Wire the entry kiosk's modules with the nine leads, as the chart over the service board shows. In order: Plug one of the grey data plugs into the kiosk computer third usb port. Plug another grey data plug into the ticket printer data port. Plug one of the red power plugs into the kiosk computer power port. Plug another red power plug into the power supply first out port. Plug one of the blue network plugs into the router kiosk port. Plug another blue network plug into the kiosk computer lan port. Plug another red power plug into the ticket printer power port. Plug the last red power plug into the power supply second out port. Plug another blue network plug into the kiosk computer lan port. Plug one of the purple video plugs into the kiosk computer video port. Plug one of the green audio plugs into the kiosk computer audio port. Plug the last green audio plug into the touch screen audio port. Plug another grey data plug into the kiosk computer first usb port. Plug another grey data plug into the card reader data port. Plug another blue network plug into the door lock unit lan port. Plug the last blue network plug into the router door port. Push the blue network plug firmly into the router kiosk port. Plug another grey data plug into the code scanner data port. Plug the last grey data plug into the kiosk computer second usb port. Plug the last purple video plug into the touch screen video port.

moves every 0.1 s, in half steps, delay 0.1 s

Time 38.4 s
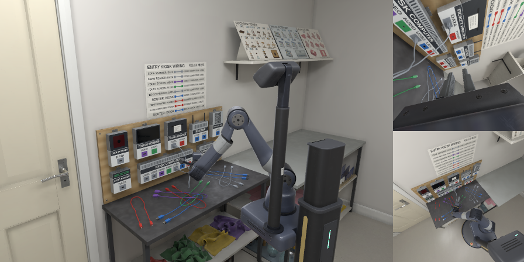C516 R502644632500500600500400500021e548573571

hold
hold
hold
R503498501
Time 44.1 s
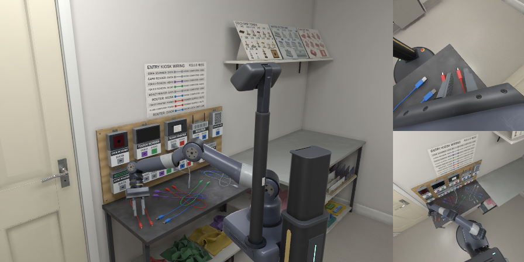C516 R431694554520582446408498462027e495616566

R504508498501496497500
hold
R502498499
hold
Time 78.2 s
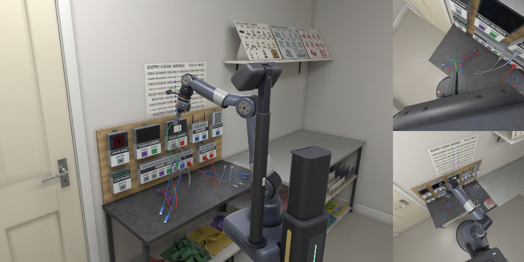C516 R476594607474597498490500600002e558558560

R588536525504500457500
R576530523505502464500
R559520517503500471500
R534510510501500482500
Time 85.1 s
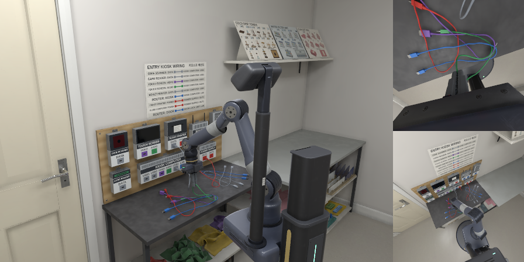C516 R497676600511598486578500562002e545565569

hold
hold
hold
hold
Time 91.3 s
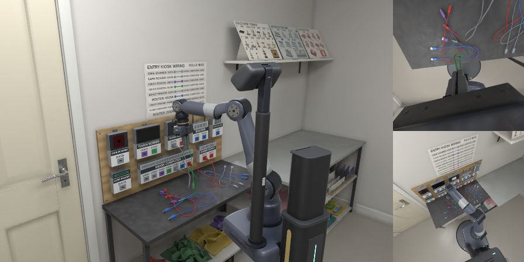C516 R483625612511599492559500580002e545564568

R468450507505500507500
R476446505505498507500
R487444505505500507500
R497444508505500507500
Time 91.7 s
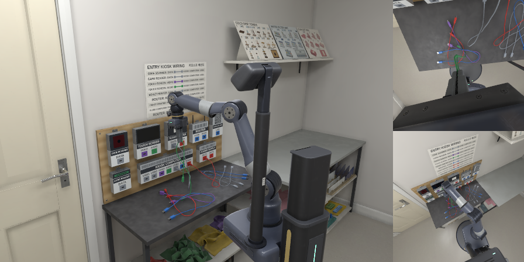C516 R477615614507600495559500581002e542566569

R506448509503500507500
R509458507502500506500
R508474503
hold
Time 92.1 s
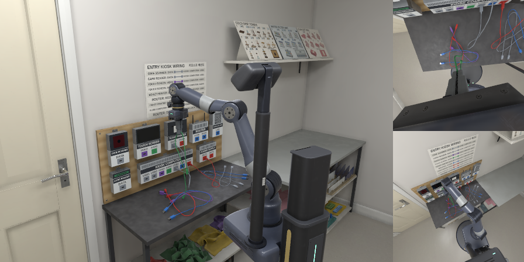C516 R477605615503600498559500581002e543566570

R503498501
hold
hold
hold
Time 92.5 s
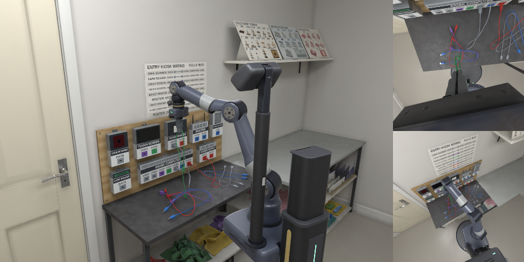C516 R477604615503600498559500581002e543566570

hold
hold
hold
hold
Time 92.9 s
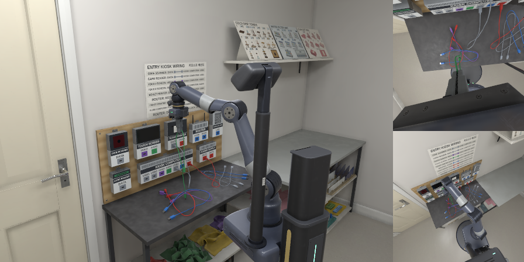C516 R477604615503600498559500581002e543566570

hold
hold
hold
hold
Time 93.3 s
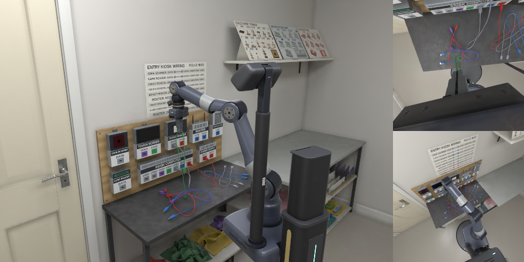C516 R477604615503600498559500581002e543566570

hold
hold
hold
R492506486500506500500
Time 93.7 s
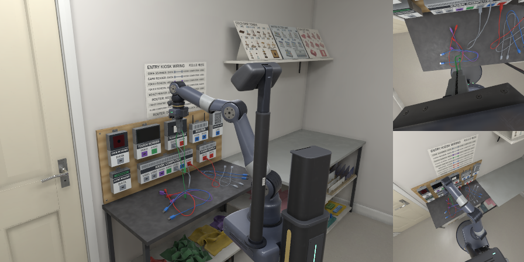C516 R477604615503600498559500581002e543566570

R479516470499514498500
R469522461499518498500
R466526458497520497500
R467528457497522497500
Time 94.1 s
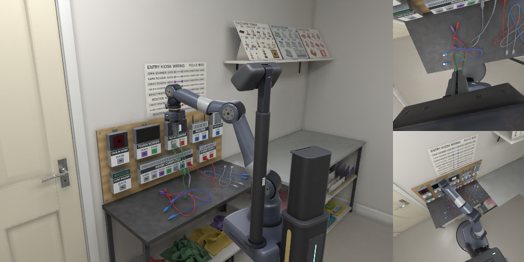C516 R471609608505600496569499573002e540567568

R468530459497522499500
R469534461497520499500
R470536463496520500500
R470536463496522500500
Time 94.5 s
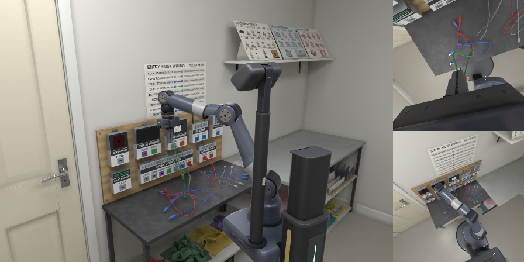C516 R463617599505600494579500561002e536568566

R470536465497522499500
R470538465497522499500
R470540465497522499500
R471540466496522500500
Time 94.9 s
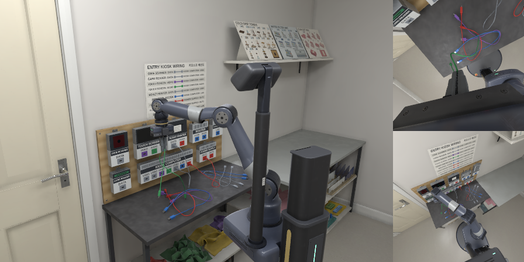C516 R456626592505599491589499546002e531571565

R469540467496520500500
R473536472496518500500
R479532476496516500500
R488516487498510501500
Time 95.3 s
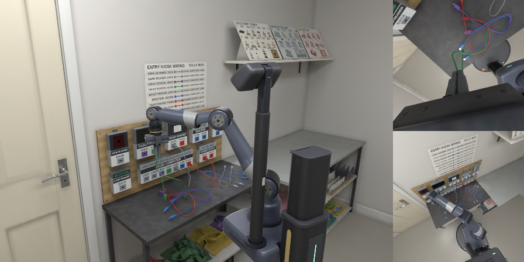C516 R450634585505599487594500533002e527574564

R498504496
hold
hold
hold
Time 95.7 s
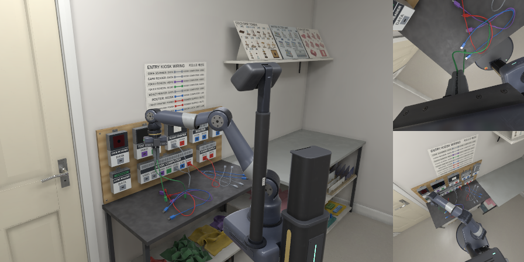C516 R449635585504599487595500532002e526574564

hold
hold
hold
hold
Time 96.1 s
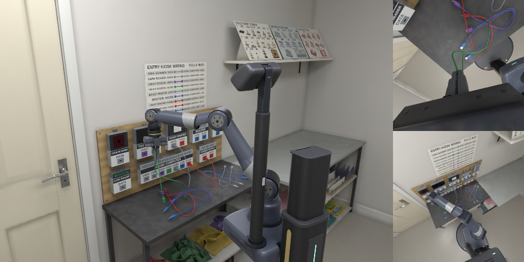C516 R449635585504599487595500532002e526574564

hold
hold
hold
hold
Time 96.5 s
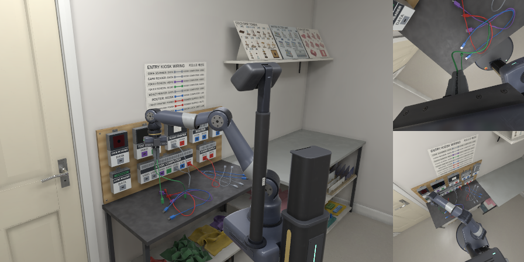C516 R449635585504599487595500532002e526574564

hold
hold
hold
hold
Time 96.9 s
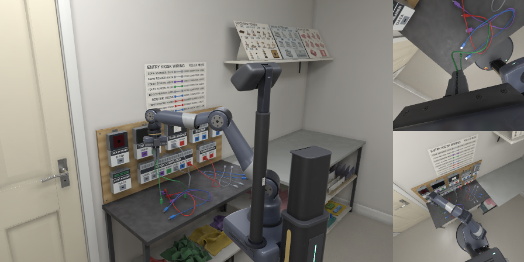C516 R449635585504599487595500532002e526574564

hold
hold
hold
hold
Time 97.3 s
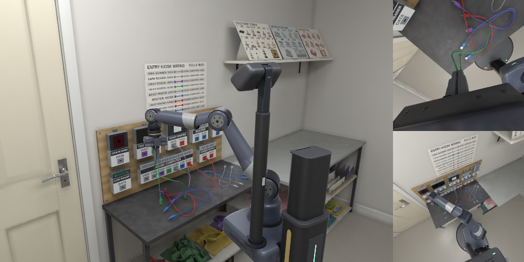C516 R449635585504599487595500532002e526574564

hold
hold
hold
hold
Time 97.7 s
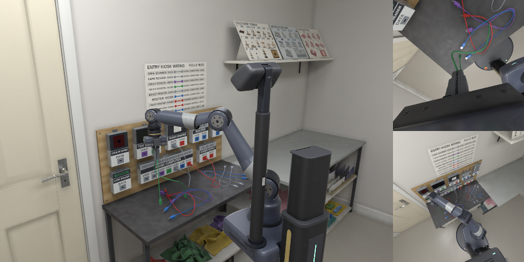C516 R449635585504599487595500532002e526574564

hold
hold
hold
R504496500
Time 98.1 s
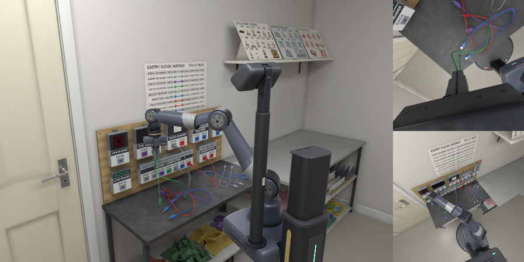C516 R449635585504599487595500532002e526574564

R513486512
R527472524502500499500
R537462532503500501500
R540456535504500500500
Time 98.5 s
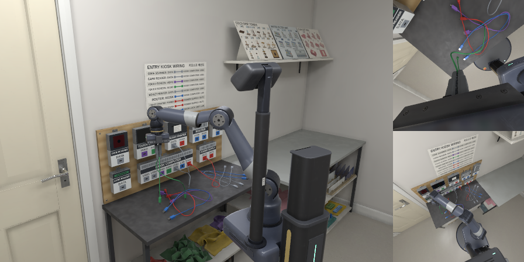C516 R454630589504599488595500532002e530571565

R542454539504500500500
R544452538504500500500
R544454540505500502500
R543454541
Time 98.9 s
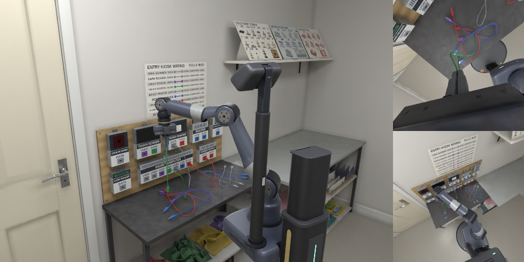C516 R463620598503600492595500532002e537568566

R543456541504498500500
R543460543504494500500
R544462545505490502500
R544464549505488502500
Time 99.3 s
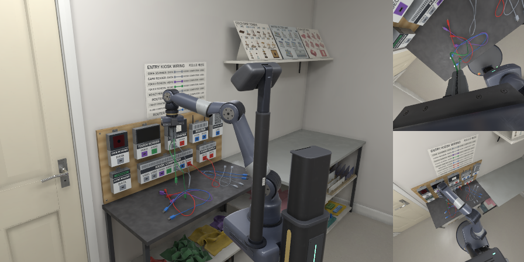C516 R471611607502600495593500536002e542566567

R542466550507486501500
R544466551508482503500
R543470547506472504500
R540476544505462502500
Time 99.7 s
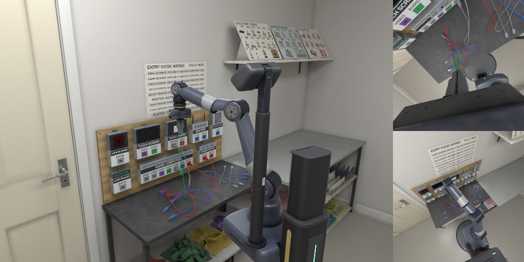C516 R480604618500600499587500550002e547564569

R533484534504458500500
R526490522503456501500
R523492519503454501500
R521494520503454501500
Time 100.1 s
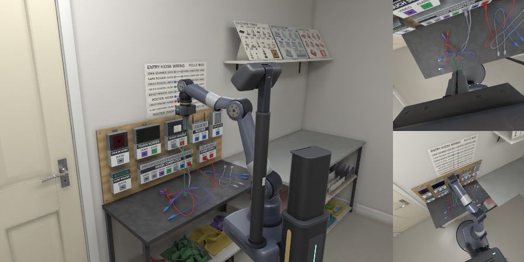C516 R486602624499600501565500576002e549563570

R521494520501454502500
R522494517501454502500
R522492517501454502500
R523492514501454502500
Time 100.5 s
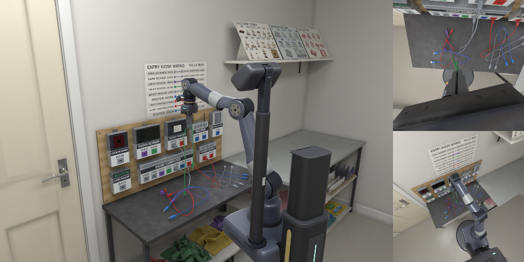C516 R490601628498600501536500593002e551563571

R523494510501454502500
R525494503503454501500
R526492496503454501500
R527492493500454500500
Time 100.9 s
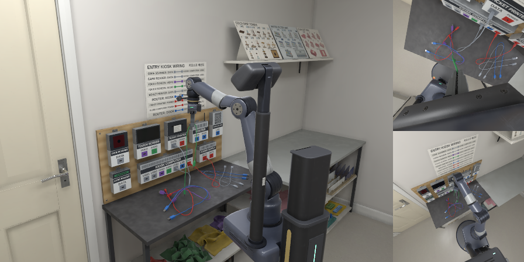C516 R495600629496600501501500600002e555561570

R527492491500454500500
R526494489500454500500
R527492487499454503500
R526492485498454501500
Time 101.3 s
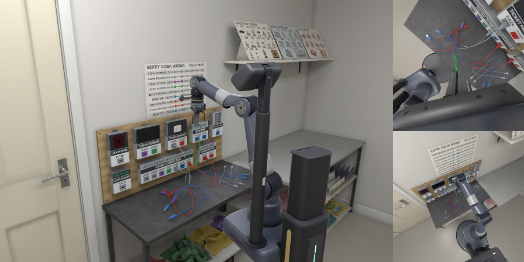C516 R500599627495600498467500594002e559560567

R526494479500454500500
R522494469500454500500
R523492460500454500500
R521494457500456500500
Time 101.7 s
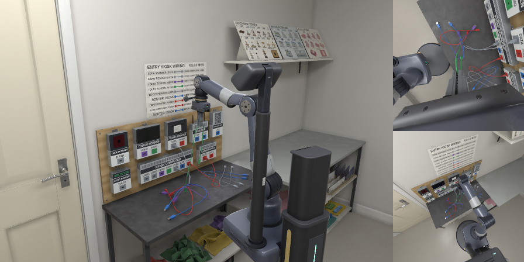C516 R505598621496600497436500577002e563558562

R518494460500460500500
R514494466500466500500
R510496481500480500500
hold
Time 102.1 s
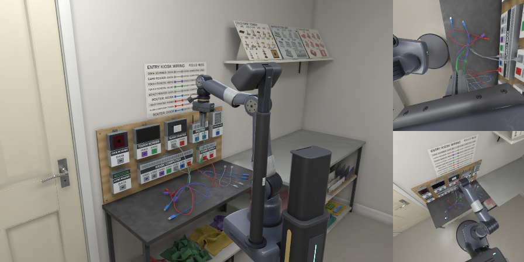C516 R508597614497600496420500559002e567556557

hold
hold
hold
hold
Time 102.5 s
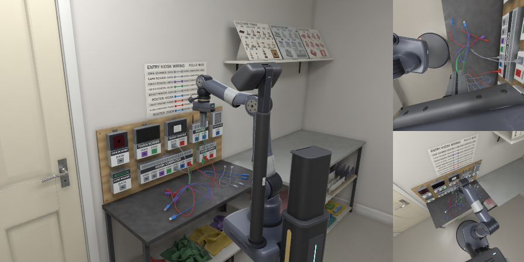C516 R508597614497600496420500559002e567556557

hold
hold
hold
hold
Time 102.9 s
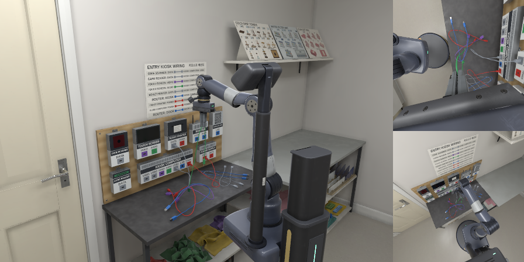C516 R508597614497600496420500560002e567556557

hold
hold
hold
hold
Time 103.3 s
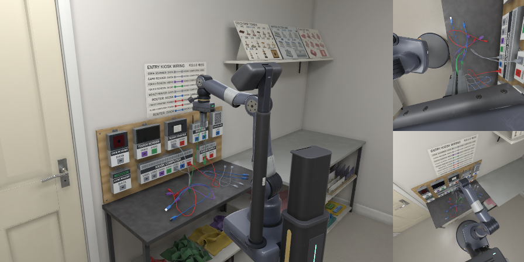C516 R508597614497600496420500560002e567556557

hold
hold
hold
hold
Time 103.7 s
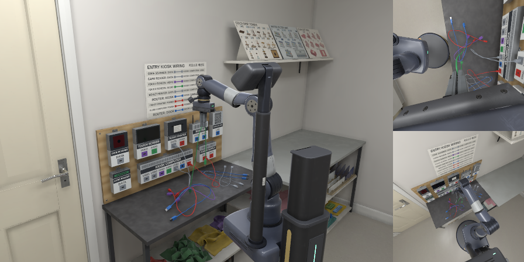C516 R508597614497600496420500560002e567556557

hold
hold
hold
hold
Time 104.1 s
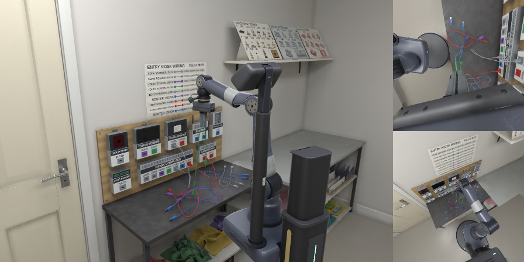C516 R508597614497600496420500560002e567556557

hold
hold
hold
hold
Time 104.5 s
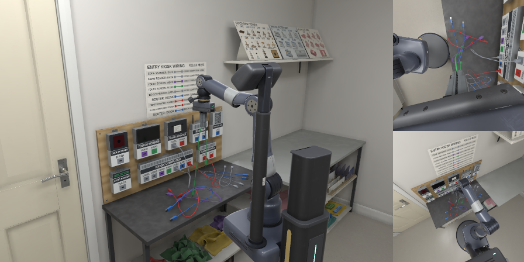C516 R508597614497600496420500560002e567556557

R493500488500514500500
R484500476499528503500
R478498468499538503500
R477498464498544501500
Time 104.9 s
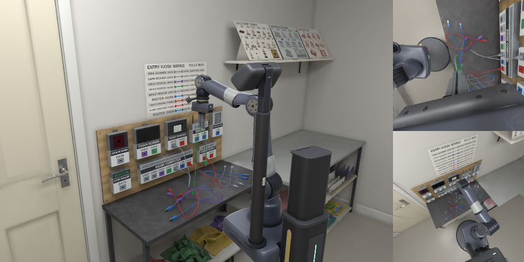C516 R505597610496600496432500573002e568556555

R476500462500546500500
R474500463500546500500
R475498465498546501500
R475498469498546501500
